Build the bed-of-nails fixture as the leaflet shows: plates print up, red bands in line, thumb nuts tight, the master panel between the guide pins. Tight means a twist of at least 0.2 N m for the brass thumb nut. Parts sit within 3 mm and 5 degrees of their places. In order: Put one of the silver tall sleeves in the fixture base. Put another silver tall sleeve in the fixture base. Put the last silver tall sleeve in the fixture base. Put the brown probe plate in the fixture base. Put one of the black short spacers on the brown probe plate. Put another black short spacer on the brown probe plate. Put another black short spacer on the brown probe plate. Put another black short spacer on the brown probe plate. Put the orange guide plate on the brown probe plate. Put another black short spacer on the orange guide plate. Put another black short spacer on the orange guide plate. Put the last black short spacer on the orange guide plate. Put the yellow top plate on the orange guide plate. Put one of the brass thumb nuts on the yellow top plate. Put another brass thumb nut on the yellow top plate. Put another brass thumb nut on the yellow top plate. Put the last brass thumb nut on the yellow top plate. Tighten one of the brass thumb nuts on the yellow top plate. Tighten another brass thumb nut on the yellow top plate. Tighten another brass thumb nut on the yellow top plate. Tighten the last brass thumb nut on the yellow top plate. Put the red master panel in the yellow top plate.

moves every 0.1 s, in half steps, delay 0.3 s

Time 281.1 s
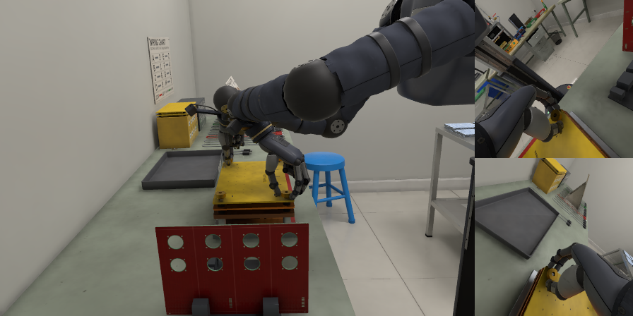C517 R489585529500600500502500600023t513528624i524565625m506565625r490543556l478542551e565558520 L525585458500600500407500536023t516473624i524435625m507434625r489457556l478458551e530520401

R502500499500394500500t501499501m500501501r500499502e553512603 L502500499502392499500r500501506l501501503
R502500499500392500500i500502501r500498506l500498505 L500500500502394499500t499501501r500500504l501502504
R502500499500392500500m500501501r500499504l501499504 L500500500502394499500m499499500r500499503l501501503
R501500502498394501500t500499500 L500500500501392502500r500500502l501501503
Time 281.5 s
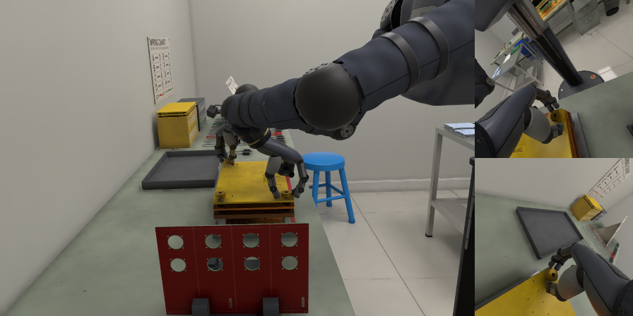C517 R489585529500600500439500579028t514525624i524568625m506568624r490543556l478541551e574563533 L525585458499600499405499470030t516476624i524431625m507431625r490460560l478460554e533521389

R501500502497396499500r500500502l501500502 L502500499501394502500r500500502l500500502
R501500502497402499500l500500502 L502500499502402499500
R499500503498410501500t500499500r500500502 L501500502502410499500r500500501l500500501e549524454
R499500503498410501500r500500502l500500502 L502500504503410501500e565562473
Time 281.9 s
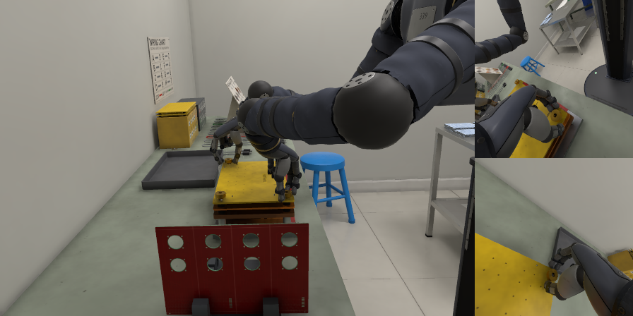C517 R489585529500600501401500510030t515525625i524570626m506569625r490541561l479540555e583561555 L524585458499600499456499410031t515477625i524431625m506430625r490460565l479461558e542523370

R499500503497408499500 L503498501503408501500e578594494
R501500502497404499500i500496499 L500498500501404502500e582606516
R504500500497398499500i501493499r500499501 L499500498499398503500
R510500498498392496500i501490498 L499500498498394501500
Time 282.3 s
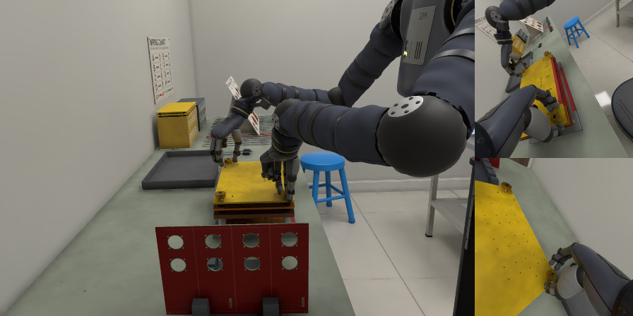C517 R489585529500600501418501443033t515524624i523574626m506569625r490541564l478540558e582551569 L525585458501600500525500403031t515477625i524431625m506430625r490460566l479461559e553529360

R515502493498388496500t500501500i503490498r500499502l500500501 L498500496498392501500t500498499
R517502494500388496500t500505500i505490499m501495500 L504498498499392503500t500494499i500504500m500504500
R521500497500388496500i505489500 L505498498496392502500t501498500
R510496502499418498500t500505500i502492501m500495500 L502498495496418502500t500501500i498505500m500505500
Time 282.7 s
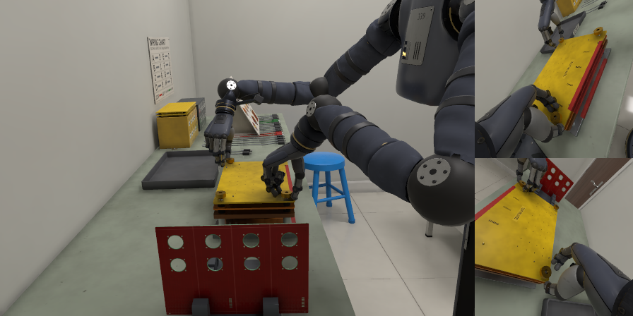C517 R487585530498600501479501402034t515524624i519577626m506569625r490540565l479540558e569542569 L524585458501600501585499448032t514477625i524431625m506430625r490460566l479461559e567549366

R497498499500462496500t500504500i500496500m500496500 L501500502498464501500t500502500i499504500m500504500
Rt500503499m500498499 L498502501t501490498i499503499m500504498
Rt501512496i499493497m500495497r500501498l501500498 Lt503472491i498511496m500511495r500500497l500499498
Rt502521492i498488496m499491496r500500497 Lt505460482i498517493m499517492l501500497
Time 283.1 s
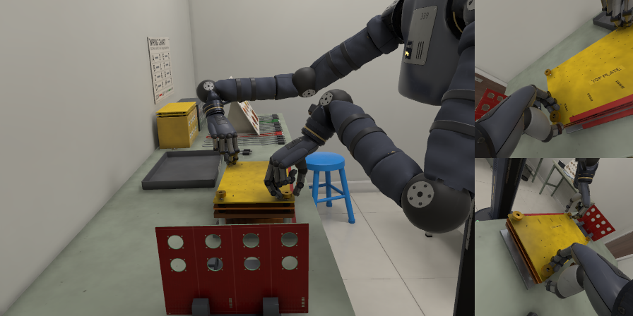C517 R489585529499600499544500410021t515529624i524566626m506564625r490540566l478540559e553534559 L525584458499600501599501511025t515475624i524435625m506434625r490460566l479461559e573563386

Rt502519492l501500497 Lt504465484i498515494m499516492r500500497l501499497
Rt502515493i499488496m500494497r500500497 Lt503468485m499517492r500500497l501499497
Rt503508497i499489497m500498499r500500497l500500498 L497498499t501468485i497514495m500520491r500500497
Ri499488496m500497499l500500498 Lt500470487i498513496m501518492r500500497l500500498
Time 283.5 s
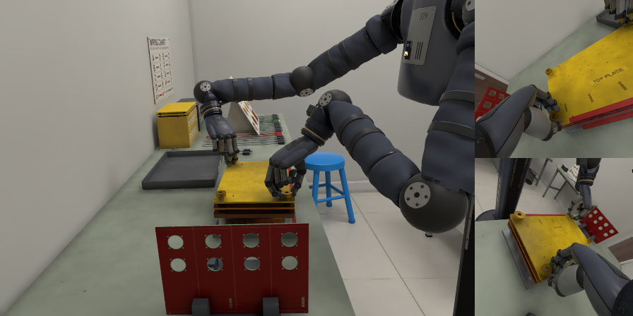C517 R489585529500600500546500411003t515542620i523564625m506556622r490540564l479540557e551532557 L525585458500600500599500512014t517467623i523440624m505436624r490460563l479461557e573563388

R502498504t502505499i498489497m500498500r500500497l500500498 Lt499474489i499511496m501516493r500500497l500500498
Rt502502500i499490498m500499501l500501498 Lt498477491i499508497m501512495l500500498
Rt502499502i499492499m500501502r500500497l500501498 Lt497482494i499505498m500509496r500499497l500499498
Rt502497502i499493499 Lt497489497i499503499m501506498r500499499
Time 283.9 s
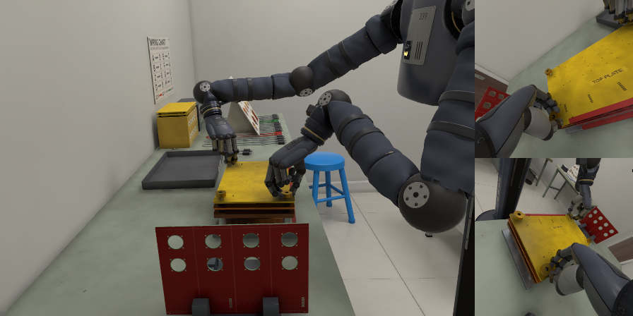C517 R489585528500600500546500411000t514545619i524563625m506554621r491540561l479540555e551532557 L525585458500600500599500512013t518467623i523442624m505437624r490460560l479460554e573563388

Rt501492503i499497499m500506502r500500501l501499501 Lt500496499i500501499m500502499r500500501l500500501
Rt501484503i500504499m500513502r499500504l500499502 Lt501500500i501500500m500499500
Rt501480502i500508499m501516501r499502506l500499506 Lt501501500i500498500m500498500
Rt500485501i500508499r499501505 Lt500502499i500497500m500497500
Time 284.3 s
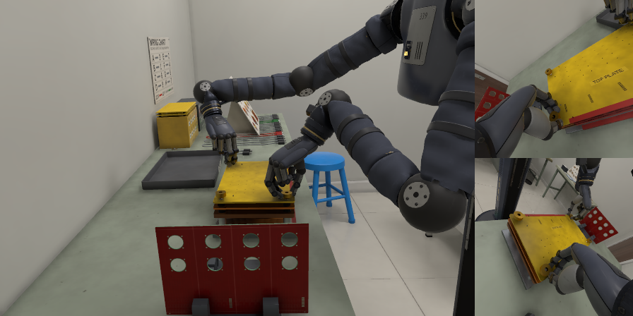C517 R489584528500600500546500411001t514543621i524563626m506555623r491540558l479541553e551532557 L525585458500600500599500512015t517469624i523441624m505437625r490459557l478459552e573563388

Ri500506500m500506500r500500504 Lt500504499i500495500m500496500
Ri500502500r500500502l500500502 Lt498509500i500490501m500492500r500500502l501501502
Rr500499501 Li500491501m501495500l500501504
L500498500t498505501l500501504
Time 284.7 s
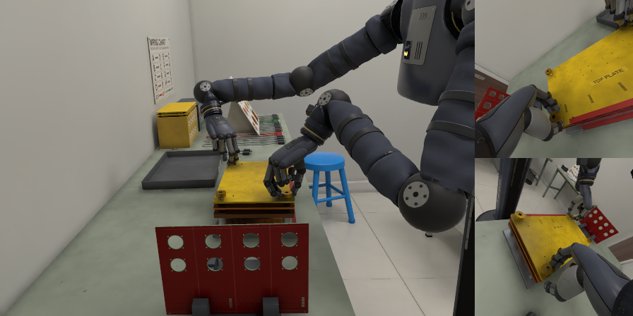C517 R489585529500600500546500411033t515523624i524571625m507571625r490541564l479539558e551532558 L525585458500600500599500512020t518471624i524438624m505434625r490459559l478460553e573563388

Li500497500r500500502l500500504
R502500499500498500500 L500500500500502500500l500500502
R509500500500490500500 L501500497500510500500t499499500r500500502
R514500502500482500500 L503500497500518500500r500500502l501500501
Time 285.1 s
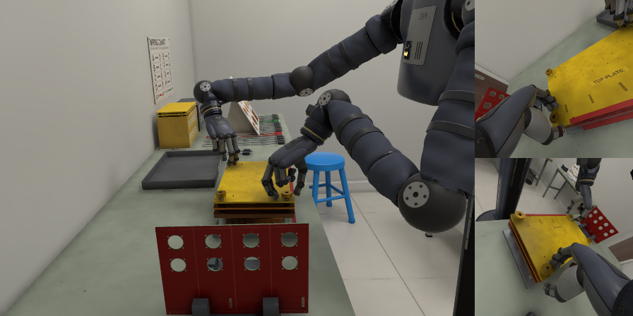C517 R489585529500600500546500411036t515522624i524573625m506572625r490540566l478539560e551532558 L524584458500600500599500512036t516479624i524429625m506428625r490459561l478461557e573563388

R517500503500478500500 L503498497500520500500r500500502l501500501
R514498502500480500500 L500498496500518500500r500500502
R507498501500488500500 L501500497502512499500r500500502
R503500501
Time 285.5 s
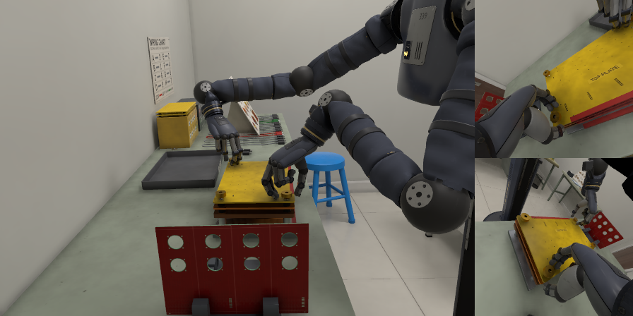C517 R491585529500600500554500416036t515522624i524573625m506572625r490540566l478539560e551532558 L525584458500600500600500503036t515479624i524428625m506428625r490460564l479461559e573562386

L500500500500500500500
hold
hold
hold
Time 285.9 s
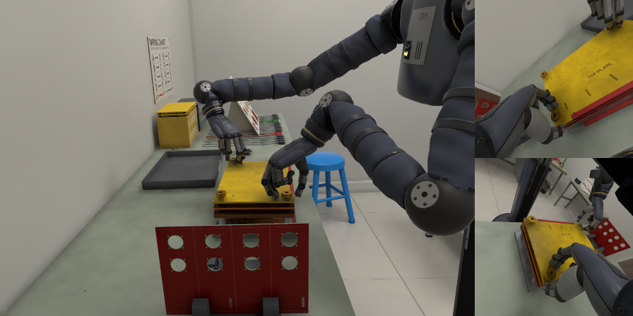C517 R493585530500600500560500420036t515522624i524573625m506572625r490540566l478539560e551532558 L525584457500600500600500496036t515479624i524428625m506428625r490460566l479461560e573561382

R500500500499502503500t500504500i500496500m500496500 L501502502t500495500i500504500m500504500
hold
R501500502500500500500t500504500i500496500m500496500 Lm500504500
Rt500503500i500496500m500496500 Lt500496500i500504500m500504500
Rt500503500i500496500m500496500 Lm500504500
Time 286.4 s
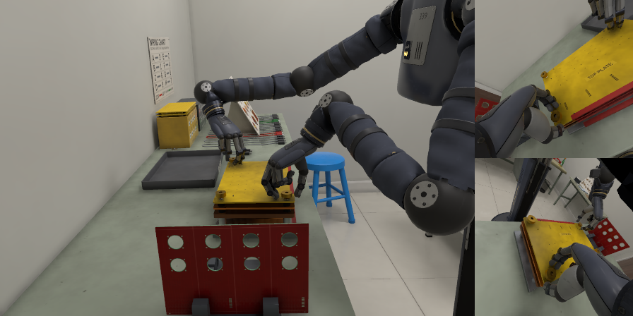C517 R493585530499600500559500419032t515523624i524571625m506570625r490540566l478539560e551533558 L525585457500600500600500496031t515476624i524430625m506430625r490460566l479461560e573561382

Rt500503500i500496500m500496500 Lt500496500i500504500m500504500
R500500500t500503500i500496500m500495500 Lt500501500i500504500m500504500
Rt500503500i500496500m500496500 Lm500504500
Rt500498500i500501500m500495500 Li500504500m500499500
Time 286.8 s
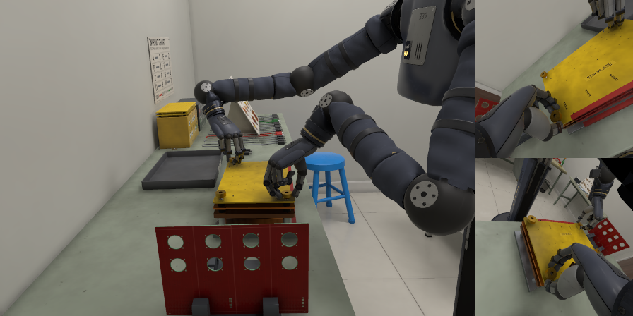C517 R493585530499600500560500420023t515527624i524566625m506565625r490540566l478539560e551533558 L525585457500600500600500496022t515472624i524434625m506435625r490460566l479461560e573561382

Rt500501500i500499500m500499500 Lt500496499i499500500m500501499
Rt501508498i499496499m500497498r500501499l501500499 L502500499t501491498i499502499m500503498r500500498l500500498
Rt501514496i499493498m500495497r500500497l501500497 Lm500504499r500500497
Rt501512497i499494498 Lt501492498i499504499m500504499l501500497
Rr500500497l501500497 Lt501491498i499505499m500505499r500500497
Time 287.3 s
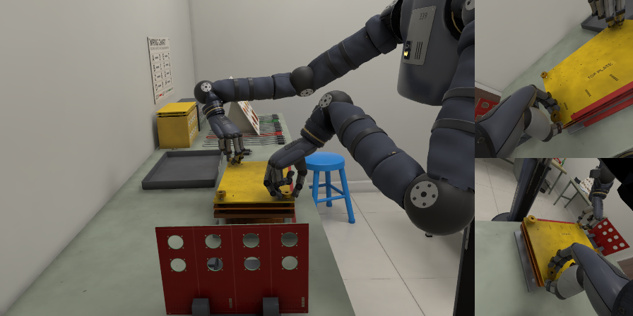C517 R493585530499600500560500420020t515528624i524564625m506561626r490540566l478539560e551533558 L525585457500600500600500496020t515472624i524437625m506436625r490460566l479461560e573561382

Rm500495498r500500497l501500498 Lt501490497m500505498r500500497l501500497
Rl500500498 Li499506498m500506498
Rr500500497l500500498 Lt500489497r500500497l500500498
Ll500500498
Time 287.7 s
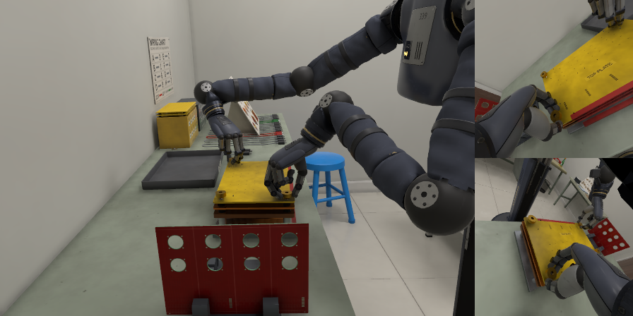C517 R492585530500600500560500420017t515530624i524563625m506561625r490540562l479539556e551533558 L525585457500600500600500496018t515470624i523437625m506437625r490460562l479461557e573561382

Rr500501497l500501498 Lr499499497l500500498
L502500499
Ll500499498
Rr500501498l500501498
Lt501490498r500499499
hold
Rr500502499l500501499 Lr500499499l500499499
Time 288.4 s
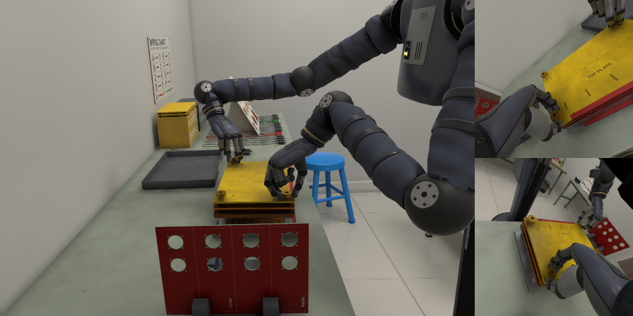C517 R492585530500600500560500420017t515530624i524563625m506561625r490541557l478541552e551533558 L525585457500600500600500496018t515470624i523437625m506437625r490459557l479460552e573561382

R500500500500528500500t502512497i499493498m500494498 L502500499500528500500t501485496i499508498m499508497r500499499
R500500500500574500500 L502500499499574498500t501482494i499509497m499509496e482454425
R502500499500602500500t502513497 L502502499499602498500t501481494i499510497m500510496r500499499
R502500499500608500500t502515496i499492498m499494498 L502502499500608500500t501481494
R500500500498606501500t503517495m499493497 L502500499502606499500
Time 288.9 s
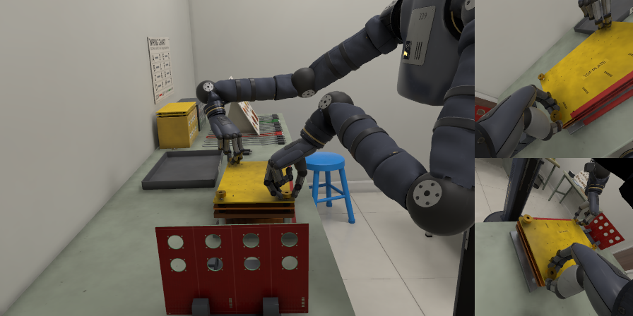C517 R492585530500600500546500411017t515530624i524563625m507561625r490543556l478542550e553534559 L525585457500600500598500479017t516470624i523437625m506438625r490458556l478459551e573560380

R502500499498604501500t503518495 L502500499502604499500
R502500499499600503500t503516496m500494498 L502500499502600499500e444426477
R501500497499596503500t503514496i499494498m500495498 L502500499501596497500t500483494i498508497m499509496
R501500497498596501500t503513496 L502502499501596497500t500484495i498507498
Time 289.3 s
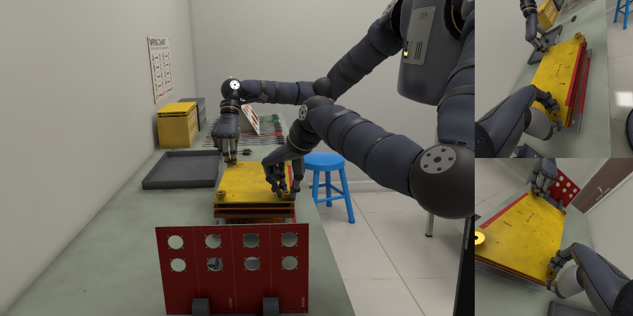C517 R492585530500600501467501406016t514530624i524562625m506560625r490543556l478542550e571543570 L525585457500600498553499415016t516469624i524438625m506438625r490457556l478459551e565545363

R500502496500602500500t503511497i499495499m500496499e536544468 L502502499501602497500m500508497
R500500496500608500500t503510498i499496499 L502500499502606499500
R500500496501610502500 L500500500502610499500t500483495i499508498
R498500496501610502500t503507498i499497499m500497499 L500500500499610498500t500488496i499506498m500506497
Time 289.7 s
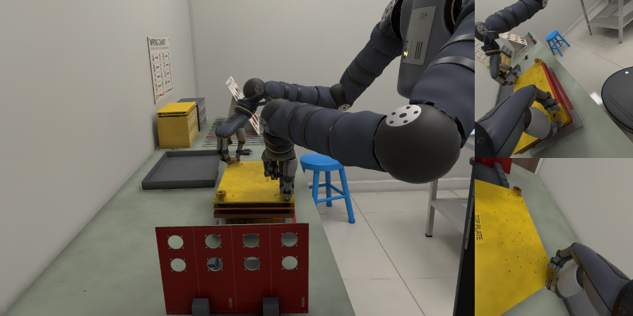C517 R493585530500600500412500453017t514530624i524562625m506561625r490543556l478542550e584549574 L525585457500600499481499402016t515469624i523438625m505438624r490457556l478459551e553532362

R498500496500610500500t501502500i500499500m500499500 L502500499499610498500t500496499i500502499m500502499
R498500495502600499500t500499500i500501500m500501500 L502500499499600498500t500501500i500499500m500499500
R499500494502560499500t500499500i500503500m500503500 L500500500500558500500t500501500i500497500m500497500
R500500496502508499500t501498500i500504500m500504500 L500500500500508500500t500502500i500496500m500496500
